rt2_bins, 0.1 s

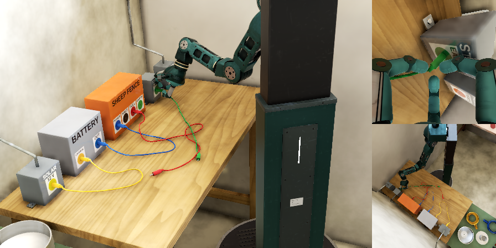R 488 369 55, 49 47 -74, 86 -14 49, 21, tips 0 -19 136, 16 9 136, -16 9 136. Base. Camera -1497 538 983, 87 -11 -49, -16 -98 -6

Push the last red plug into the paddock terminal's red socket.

0 116 122 136 129 129 132 210 128 128 128 128 128 128 128 128 128 128 128 128
